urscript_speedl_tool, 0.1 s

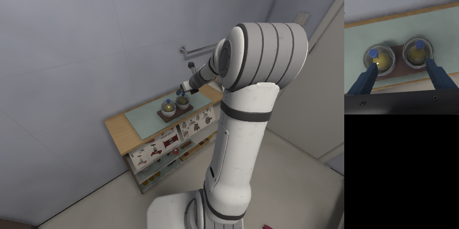R 72 449 657, -32 77 55, 87 1 50, 80. Camera 1472, 0 70 72, 100 0 0

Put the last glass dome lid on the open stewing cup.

speedl(in_tool([-0.026, -0.032, -0.057, 0.00, 0.00, 0.00]), a=5)
rq_move(69)
